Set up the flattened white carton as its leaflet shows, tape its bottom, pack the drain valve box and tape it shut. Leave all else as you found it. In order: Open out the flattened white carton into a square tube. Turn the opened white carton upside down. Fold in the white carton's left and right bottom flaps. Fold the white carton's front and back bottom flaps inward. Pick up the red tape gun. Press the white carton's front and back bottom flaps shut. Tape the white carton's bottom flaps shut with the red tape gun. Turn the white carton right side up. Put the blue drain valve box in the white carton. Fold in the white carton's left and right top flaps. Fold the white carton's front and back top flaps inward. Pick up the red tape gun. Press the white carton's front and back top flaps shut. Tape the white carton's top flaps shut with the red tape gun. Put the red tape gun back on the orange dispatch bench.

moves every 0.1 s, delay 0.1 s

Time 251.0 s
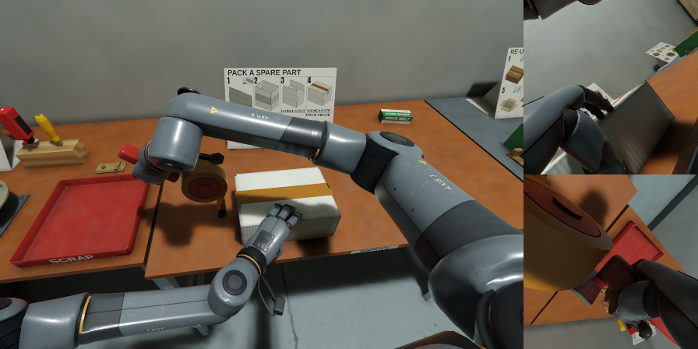C545 R439591360465523591444573461000t530572598i526575622m506531574r489523574e552567325 L514635332532577555461564434088t517506624i528401624m506401624r483401621e405595267 E486546

R523452510497503510500e526487501
R525453507498501511500e530492498 Lm500507501
R527455506498500511500e532494496
R527460506496498511500e533497494
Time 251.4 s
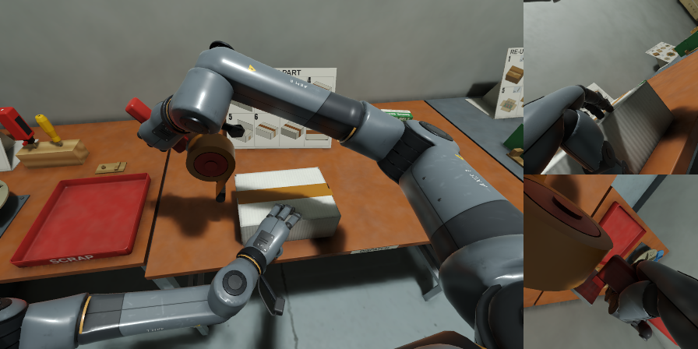C545 R449570363465519592431561461000t530572598i526575622m506531574r489523574e563562325 L514635332532577555461564434088t517506624i528401624m506401625r483401621e405596267 E486546

R525468506494496512500e531500492 Li499504502
R522483506493493512500e529508489
R519496507491491511500e526517487
R517502507491491512500e521522486
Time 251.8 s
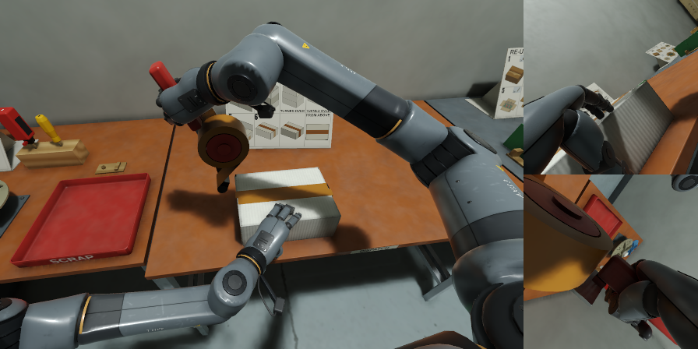C545 R459559365454520587425543450000t530572598i526575622m506531574r489523574e576563321 L514635332532577555461564434089t517506624i528401625m506400625r483401621e405595267 E486546

R517503507491492513500e518528484
R517504507491492513500e514530483 Li499505500
R517505507490493514500e507532483 Lm500507500
R517506506490495514500e504535481
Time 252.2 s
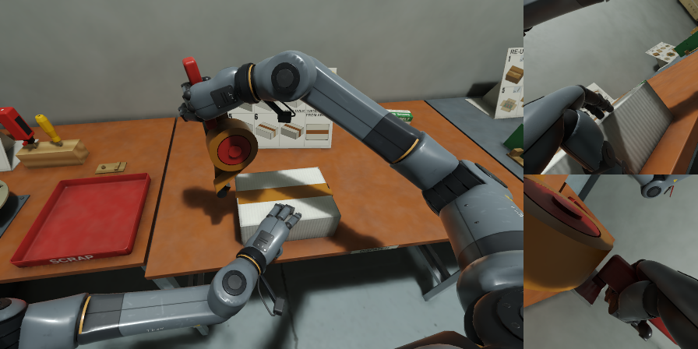C545 R466559366439520577426520436000t530572598i526575622m506531574r489523574e584574315 L514635332532577555461564434089t517506624i528401625m506401625r483401621e405595267 E486546

R516506505491496514500e501534480
R516506505491497515500e499533479
R516507505490498515500e497531479
R516507505490499515500e495529479 Lm500507501
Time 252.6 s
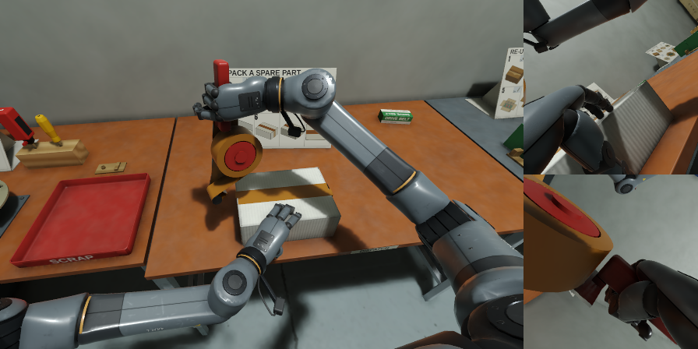C545 R473562368431515571428493431000t530572598i526575622m506531574r489523574e584590306 L514635332532577555461564433089t517506624i528401624m506400624r483401621e405595267 E486546

R516507505490500515500e493528478
R516508505489501515500e493526477
R515508504489503514500e492524476
R515508504489504514500e492522476 Lm500507502
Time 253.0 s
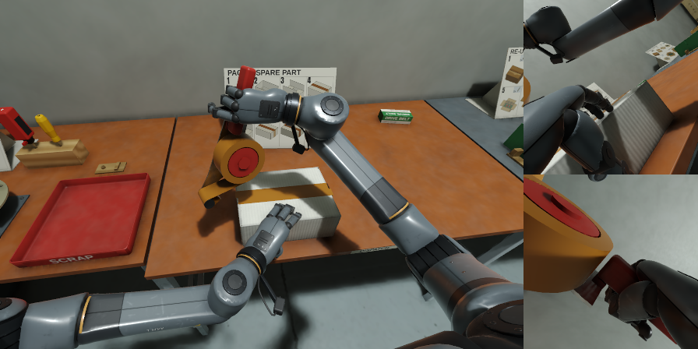C545 R480564369428509569433466434000t530572598i526575622m506531574r489523574e580602296 L514635332532577555461564433089t517506624i528401624m506401624r483401621e405595267 E486546

R515508504488504514500e492520476 Li499505502
R515508504488505513500e492519476
R515508503488506513500e491517475
R515509503488507513500i499490498e492515474
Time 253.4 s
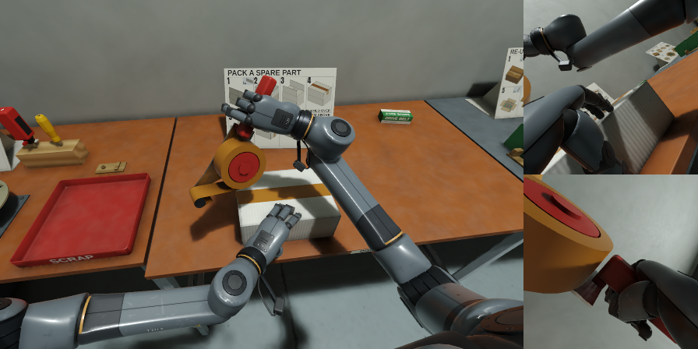C545 R487567371432506573438442447000t530572598i526575622m506531574r489523574e576611285 L514635332532577555461564434089t517506624i528401625m506400625r483401621e405595267 E486546

R515509504487508512500e492513475
R514509504487508511500e493512476
R514510504486509510500i499490498e494510477 Li499506501
R514509503486509509500e496508478 Li499506500
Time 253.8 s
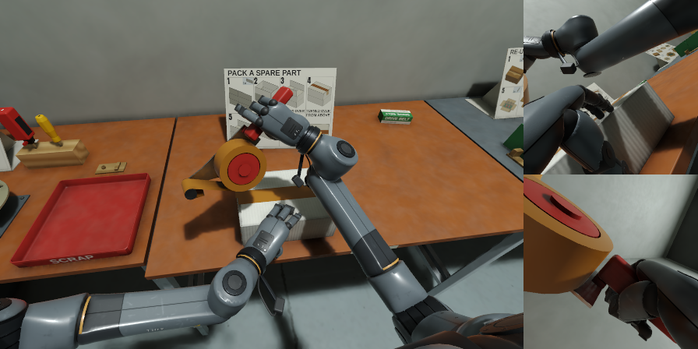C545 R494571372440508579445424466000t530572598i526575622m506531574r489523574e572618275 L514635332532577555461564434089t517506624i528401625m506400625r483401621e405595267 E486546

R515509503486509509500e499506480 Lm500507500
R515509504485510508500e502504482
R514510504485510507500e505502484
R514509504485510507500e512500488 Lm500507501
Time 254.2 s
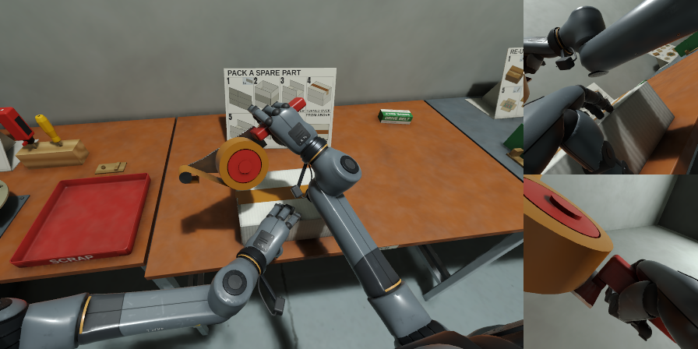C545 R501575373450518585452413490000t530572598i526575622m506531574r489524574e571621266 L514635332532577555461564433088t517506624i528401624m506401624r483401621e405595267 E486546

R514510503484510506500e520496493
R514509503484510505500e529491498
R514509504484510504500e537485505
R514509505484510504500e485507491 Li499505502
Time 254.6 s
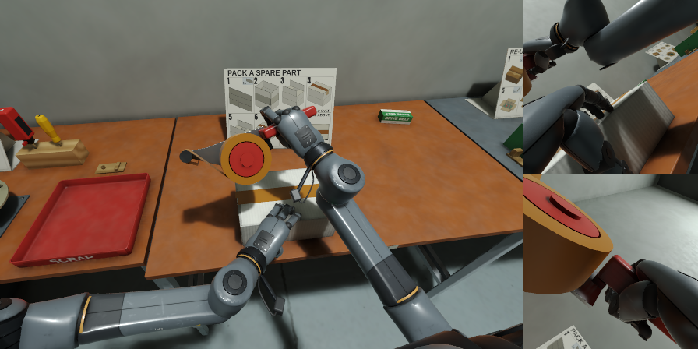C545 R507579374461533586459410515000t530572598i526575622m506531574r489523574e577619262 L514635332532577555461564433088t517506624i528401624m506401624r483401621e405595267 E486546

R519515508480512504500e430521477 L497504501
R524522512475514503500e401521474 L495489493
R522520509476512502500e444508491 L491471485
R515511504480509501500e496500507 L484459485i500501500m500501500r500499500
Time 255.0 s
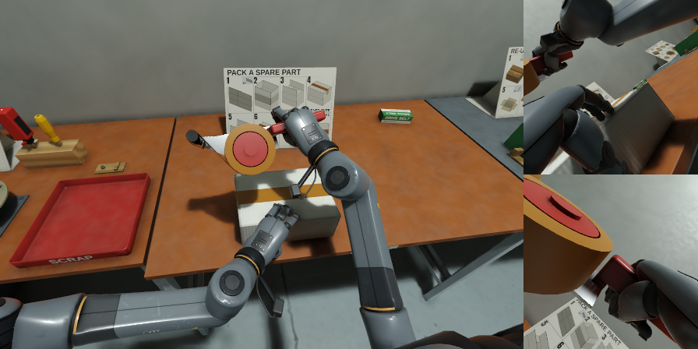C546 R514584376472551581466416542000t530572598i526575622m506531574r489524574e558624255 L513631329531578554461562432084t517506624i528405626m506406625r483401621e404594266 E486546

R516508503482508500500e519497515 L476460490i500497499m500495500
R516508503482507500500e530494520 L468466499499499500500i500496499m500494500
R513510503481507500500e541490526 L461473506499498500500i500496499m500495499
R512510504481506500500 L458477510498497500500
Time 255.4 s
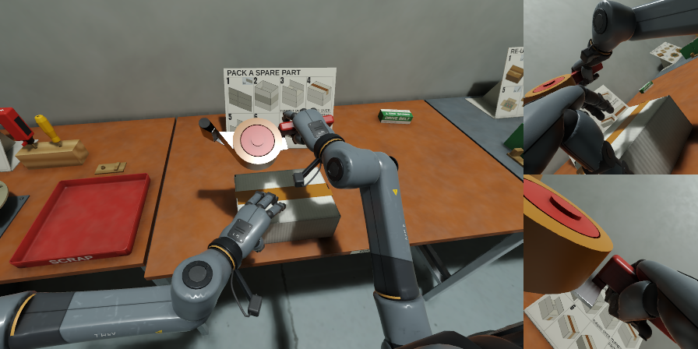C546 R521590378482571568471430566000t530572598i526575622m506531574r489523574e563623261 L500615327530579553462561431087t517506624i528403625m506402625r483400621e392584263 E486546

R513510504481505499500 L457479511498497500500
R513510503481505499500e483498520 L457478511499498500500e476464477
R512510503481504498500e485497522 L458479511499498501500
R512511504481503498500e491494524 L457479512498497501500
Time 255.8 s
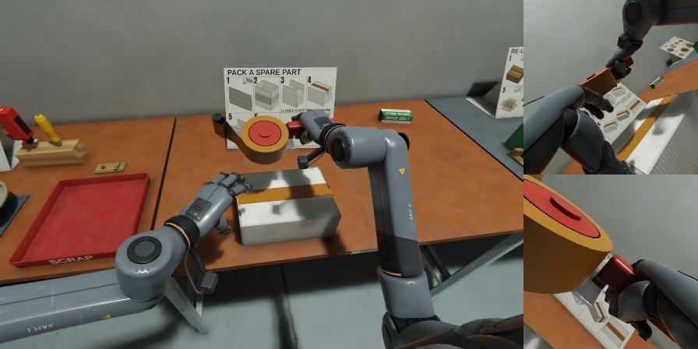C546 R527596379490587547476452584000t530572598i526575622m506531574r489523574e566620271 L482605332528580552464559428089t517506624i528401625m506400624r483400621e380569254 E486546

R512512504482503498500e496493522 L458479512498497500500
R508507502489502499500e498495514 L458480512498498500500
Re499498505 L461481510498498500500
R500497499499500501500e500500501 L476487505
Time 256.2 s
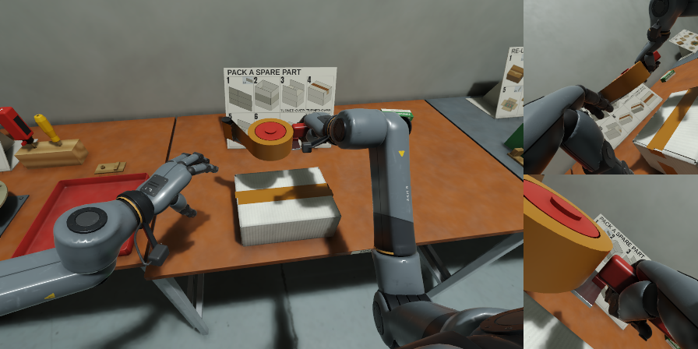C546 R532601380495595530478470593000t530572598i526575622m506531574r489523574e564618279 L463596337526582551467557425089t517506624i528401625m506400624r483400621e374554242 E486546

Re500500500 L492496501500499500500
Re500500500 L499500501
R500500500499500502500e500501499
R500499500499500503500e499501499
